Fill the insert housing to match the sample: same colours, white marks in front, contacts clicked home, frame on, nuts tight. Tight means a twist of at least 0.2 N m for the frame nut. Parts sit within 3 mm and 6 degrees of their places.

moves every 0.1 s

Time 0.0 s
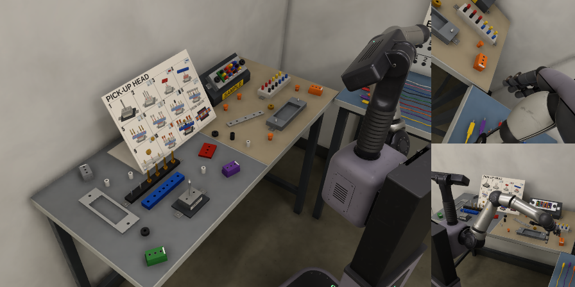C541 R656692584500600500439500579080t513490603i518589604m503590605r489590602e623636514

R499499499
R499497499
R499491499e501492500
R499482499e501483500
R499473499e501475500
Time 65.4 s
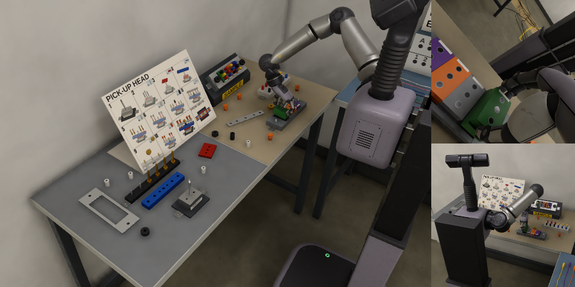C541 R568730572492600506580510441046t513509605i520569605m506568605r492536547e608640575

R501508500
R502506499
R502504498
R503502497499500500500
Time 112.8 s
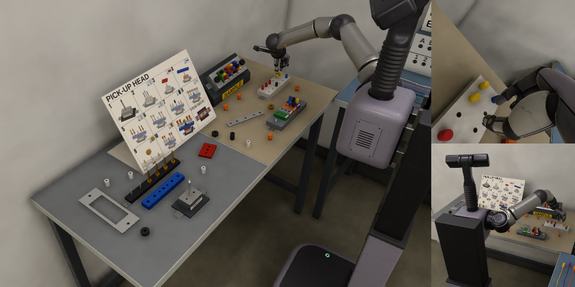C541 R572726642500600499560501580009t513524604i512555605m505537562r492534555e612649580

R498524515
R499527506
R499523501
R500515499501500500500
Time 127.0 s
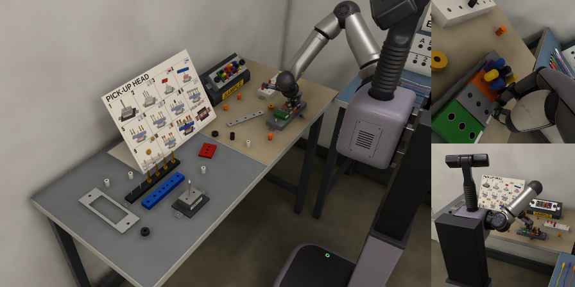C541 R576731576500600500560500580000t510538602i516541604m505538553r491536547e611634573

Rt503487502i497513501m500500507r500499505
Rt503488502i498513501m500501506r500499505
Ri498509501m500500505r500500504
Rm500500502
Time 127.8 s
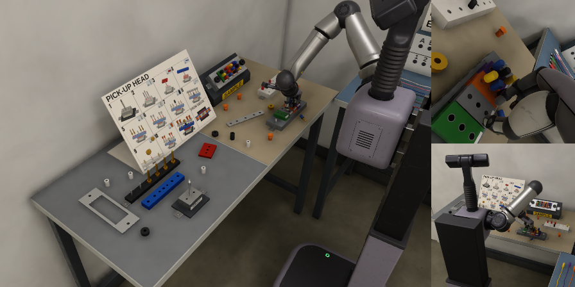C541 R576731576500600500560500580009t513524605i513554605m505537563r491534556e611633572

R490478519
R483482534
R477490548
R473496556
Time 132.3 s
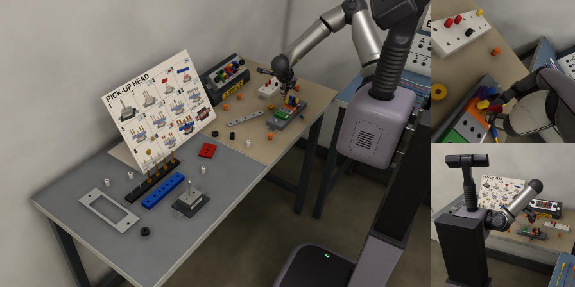C541 R570719583499600501560500580002t513529604i513549605m506537554r491535548e615629571

R507523482
R503522491
hold
hold
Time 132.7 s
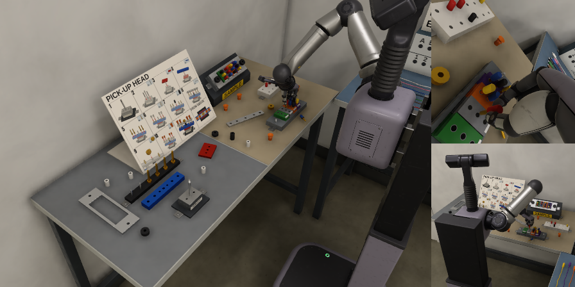C541 R572726579500600500560500580002t513529604i513549605m506537554r491535548e612631572

hold
R500500499
hold
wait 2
R500501498
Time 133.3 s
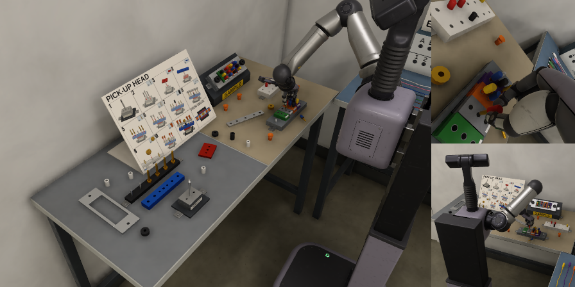C541 R572726579500600500560500580002t513529604i513549605m506537554r491535548e612632572

R500503498
R500507498
R500509499
R500507499
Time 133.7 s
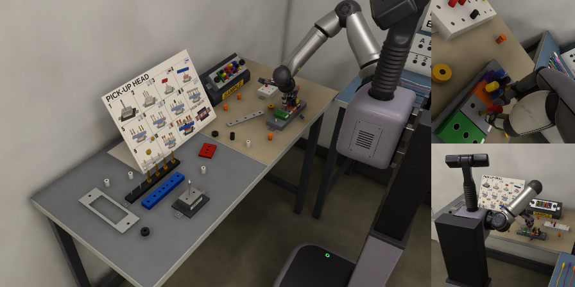C541 R573728578500600500560500580002t513529604i513549605m506537554r491535548e611633572

R500504499
hold
hold
hold
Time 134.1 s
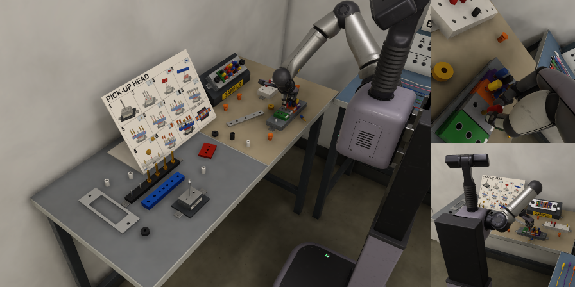C541 R573729578500600500560500580002t513529604i513549605m506537554r491535548e610633572

R500502499t502511497i502489497r500501500
R500504500t502515495i502485495
R500506500r500501499
R500507499t502515495i503484494m500501499
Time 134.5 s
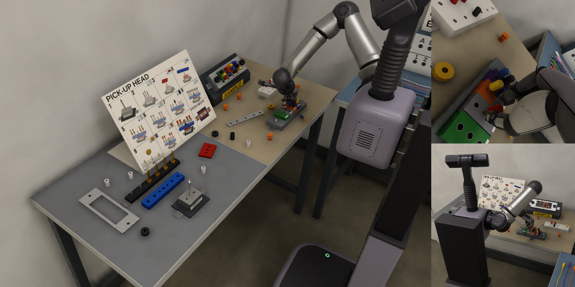C541 R573730579500600500560500580001t513530604i513549606m506537554r491536548e610634572

R500507499
hold
hold
Rt502511496i502488495
R500500499t500504499i500496499
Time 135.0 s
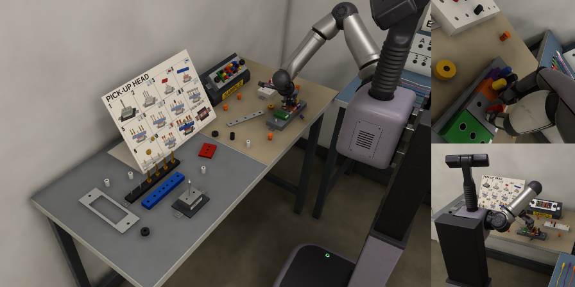C541 R573732579500600500560500580001t513530604i514549606m506538553r491536547e609635573

Rt500499500i500501500
Rt500498500i499502500
Rt500497500i500503500
R500499498t500496500i499504500
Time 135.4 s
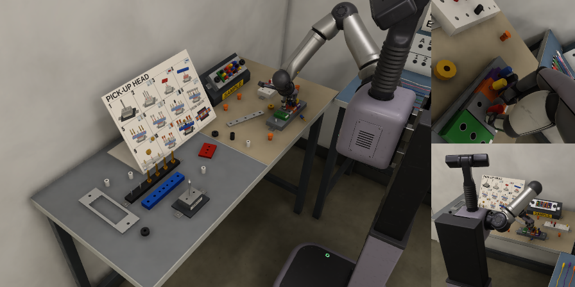C541 R573732579500600500560500580004t513527604i514551606m506538553r491536547e609635573

Rt500495500i499505500m500498503r500499504
Rt500497500i499503499m500499503
Rm500500505r500499504
Rm500500503r500499504
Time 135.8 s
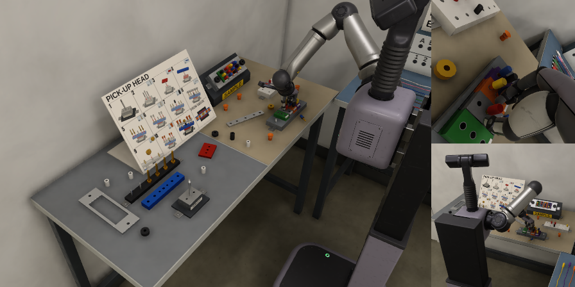C541 R573732579500600500560500580009t512523604i513555605m506537556r491535551e609635573

R499493502m500498504r500499504
R498481507m500499504
R494476520
R489481537r500500501
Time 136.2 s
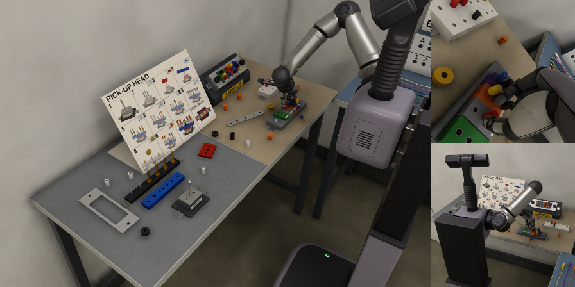C541 R572728581500600500560500580009t512523604i513555605m506536561r491534555e612633572

R485489552m499501501
R482496560m499501501
R481498563
R481499563m500500501
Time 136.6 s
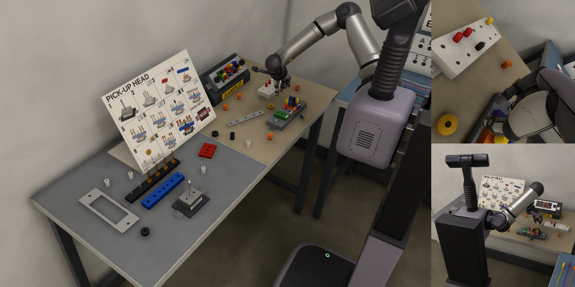C541 R567725596500600499560501580010t512523604i513556605m505537562r491534555e612636574

R481499563
R481499563
R483502558
R486506548
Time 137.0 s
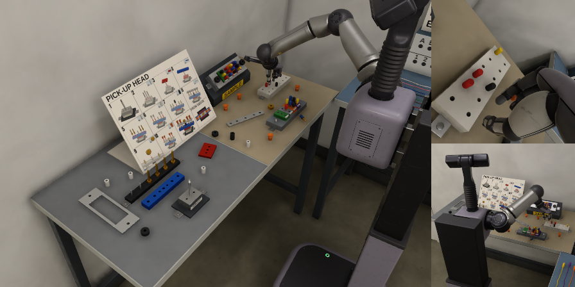C541 R560725619500600499560500580010t512523604i513556605m505536562r491534555e607643576

R490513534
R494519520
R497523509
R498524503
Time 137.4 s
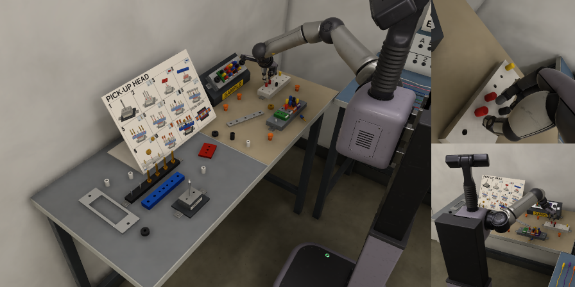C541 R558731628500600499560500580010t512523604i513556605m505536562r491534555e602650577

R499520500
R500513499
hold
hold
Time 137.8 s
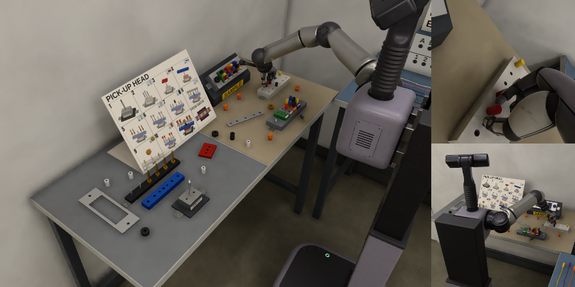C541 R557736628500600500560500580009t512523604i513555605m505536562r491534555e601654577

Ri500500501
hold
Ri500501501
hold
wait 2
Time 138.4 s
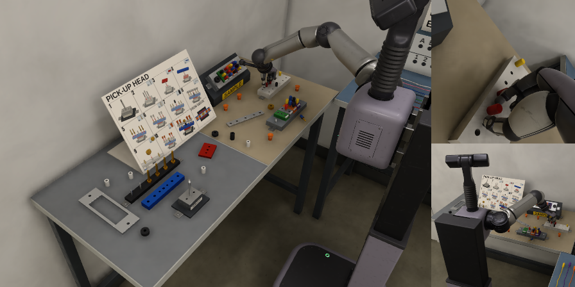C541 R557736628500600500560500580009t512523604i513554606m505536562r491534555e601654577

R501499500t500504500i500495500
Ri500494500
Rt500504500i500493499
Rt500504500i501493499
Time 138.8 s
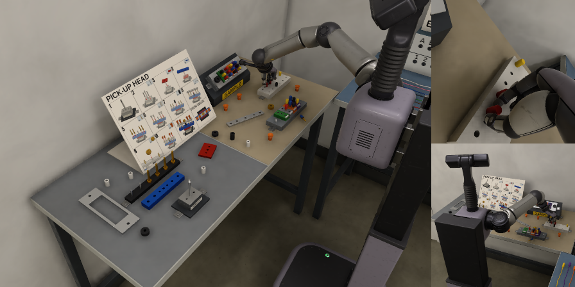C541 R558736628500600500560500580003t513526604i513549606m505536562r491534555e601654577

Rt501500500i500497500
Rt501505498i501495498m500500499r500500499
R500497499t501507498i502492497m500500497r500500497
R500485499i501493497
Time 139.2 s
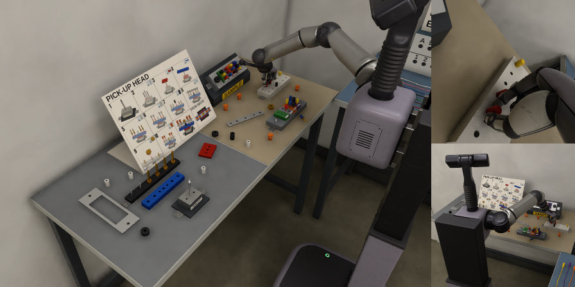C541 R558736628500600500560500580002t513527604i514547605m505537561r491534554e601654577

R501471498t500508498i501492498m500500497
R501457495m500500497r500500498
R503453490r500500498
R506459475
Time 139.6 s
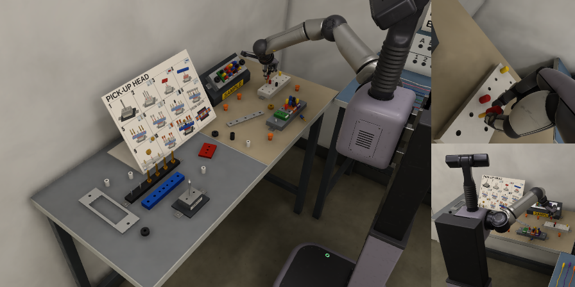C541 R558724627499600500560500580002t512527604i513547606m505537557r491534551e604647577

R510471458m500500497r500500498
R513484444
R515492437
R515496434t501507498m500501499r500501499
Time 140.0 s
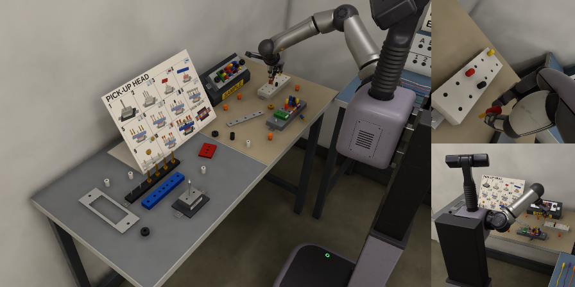C541 R562718610499600500560500580002t512527604i513547606m505537555r491534549e611638575

R516498433
R516499433
R516501435
R513506444
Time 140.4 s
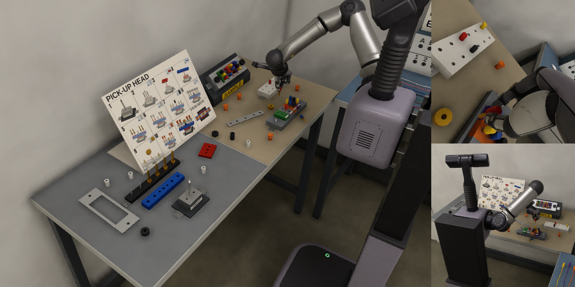C541 R567718590499600501560500580002t512527604i513547606m505538554r491535549e615631573

R510513456
R506520472
R504524485
R501518494
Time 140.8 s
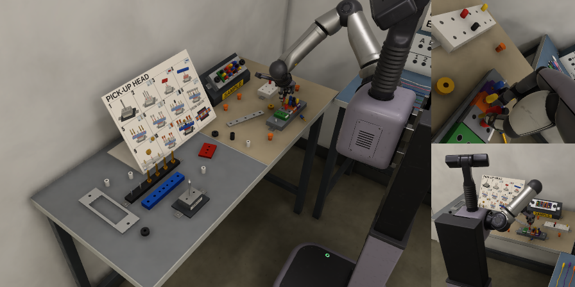C541 R569724581500600500560500580002t512527604i513547606m505538554r491535549e612631572

hold
R500503499
hold
hold
R501501500
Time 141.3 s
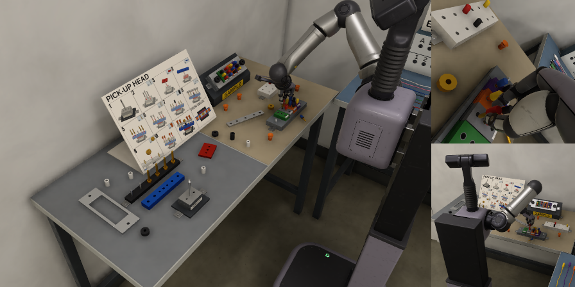C541 R569726581500600500560500580002t512527604i513547606m505538554r491535549e611633572

R501502502
R501506502
R501508501
R500507500t502508498r500501499
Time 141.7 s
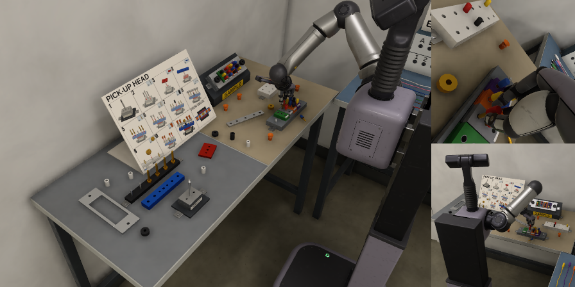C541 R570728582500600500560500580002t512527604i513547606m505538554r491535549e610634572

R500504499
hold
hold
hold
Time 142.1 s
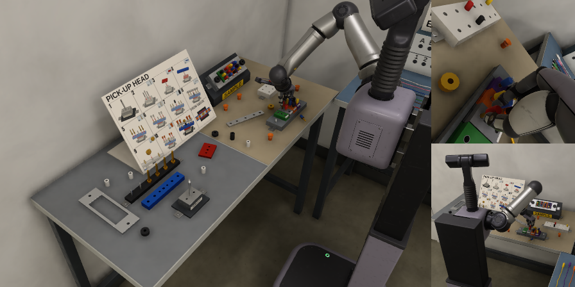C541 R570729582500600500560500580002t513527604i513547606m505538554r491536548e610634573

R499501498t501509498i501491497
R499504497t502514495i503486494
R499506497t502516494i503485493m500500499
R499507498t502517494i503484493r500500499
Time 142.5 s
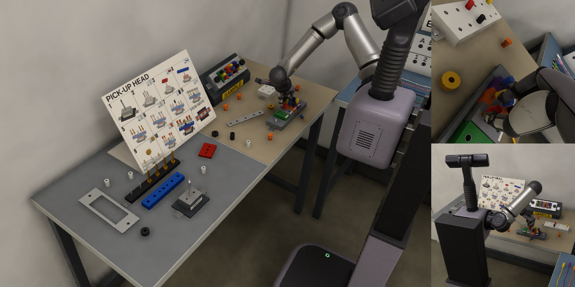C541 R570730582500600500560500580001t513528604i515547606m505538554r491536548e609635573

R500506498i501484493
R500505499t502515495i499483493m500500499
Rt501508497i496492496
Ri496494497
